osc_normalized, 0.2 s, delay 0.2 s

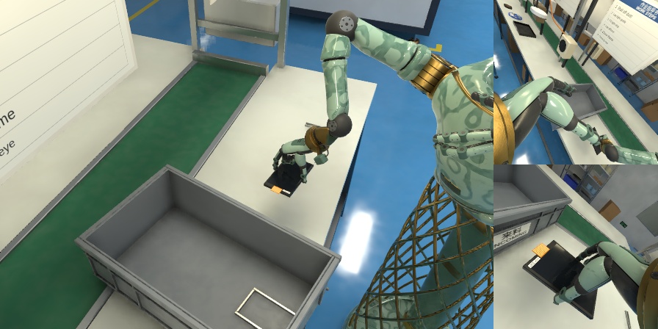R 376 -258 159, 9 7 -99, 56 -83 0, 50, tips 12 -4 105, 12 79 105, 5 37 53. L 301 80 542, 22 -91 -36, -88 -35 33, 81, tips 13 10 103, 18 -89 104, 3 -89 105. Camera 779 413 908, -29 -67 -68, -92 39 0

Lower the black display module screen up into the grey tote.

[0.233, 0.146, 0.102, -0.004, 0.012, 0.027, 0.14, 0.000, 0.000, 0.000, 0.000, 0.000, 0.000, 0.000, 0.000, 0.000, 0.000, 0.003, 0.000, 0.000, 0.000, 0.000, -1.00, 0.000, 0.000, 0.000, 0.000, 0.000, 0.000, 0.000, 0.000, 0.000]
